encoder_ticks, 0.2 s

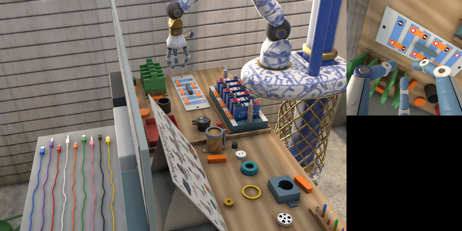R joints 7 27 9 97 -9 58 -82, 534 -15 131, 0 -6 -100, 2 100 -6, 34, tips 0 -25 147, 21 12 147, -21 12 147. Torso joints 532. Base. Camera 789 1498 838, -12 -83 -54, -98 18 -5
2125,2352,2155,3146,1940,2703,1112,34,0,-25,147,21,12,147,-21,12,147,532,0,0,2048

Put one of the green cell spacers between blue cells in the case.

2123,2350,2155,3148,1939,2703,1115,34,0,-25,147,22,12,147,-22,12,147,532,4,-15,2047
